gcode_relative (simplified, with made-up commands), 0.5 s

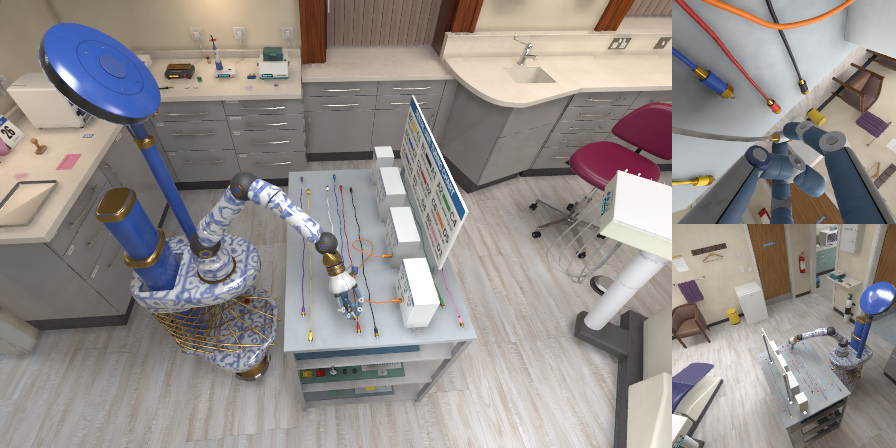R 594 -324 968, 31 -64 -70, 32 -63 71, 18, tips 0 29 103, 11 1 146, -11 1 146. Base. Camera 485 -796 1968, 6 65 -75, 100 -8 2

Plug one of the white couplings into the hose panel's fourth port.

G91 G1 X31.7 Y27.7 Z14.7 A0.4 B0.2 C20.0 S2.9
